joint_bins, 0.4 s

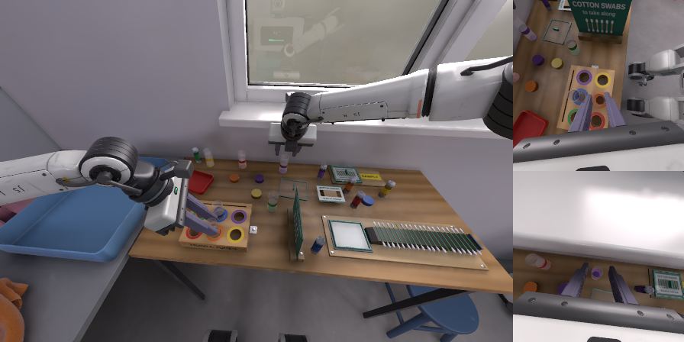R joints 109 13 -123 79 -98 55 75, 653 -81 101, 53 -3 -85, -6 -100 0, 49. L joints 80 62 -84 130 -92 66 -9, 367 131 80, 10 -41 -91, -97 -25 0, 29. Torso joints 276. Base. Camera 152 4 489, 72 3 -70, 5 -100 0

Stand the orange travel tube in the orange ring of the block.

120 126 123 130 116 121 140 53 128 128 128 128 128 128 128 78 128 128 128 128
